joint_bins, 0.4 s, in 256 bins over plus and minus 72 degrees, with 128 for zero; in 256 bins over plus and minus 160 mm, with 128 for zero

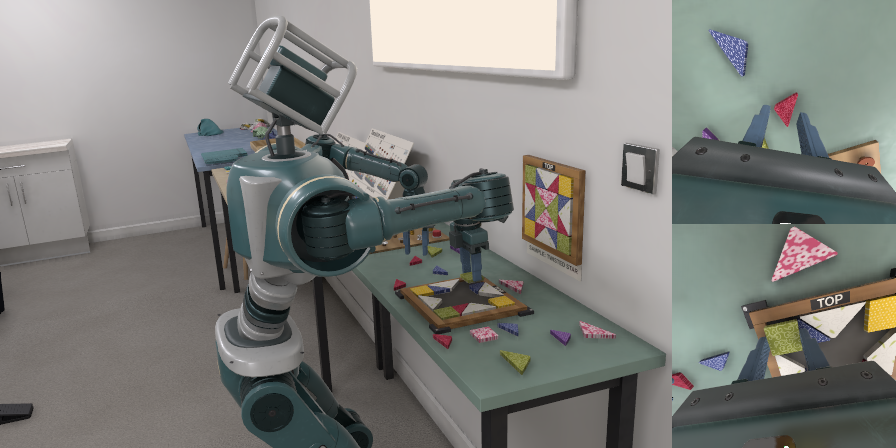R joints 93 4 -104 80 -88 76 -104, 471 46 43, 7 0 -100, 0 -100 0, 43. L joints 94 60 -106 111 88 -78 -77, 421 272 38, 0 0 -100, -79 61 0, 39. Torso joints 377. Base. Camera -208 -1240 628, 25 92 -29, 96 -28 -8

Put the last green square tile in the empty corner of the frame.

127 128 127 128 127 127 128 80 125 127 127 127 125 131 128 91 128 128 128 128
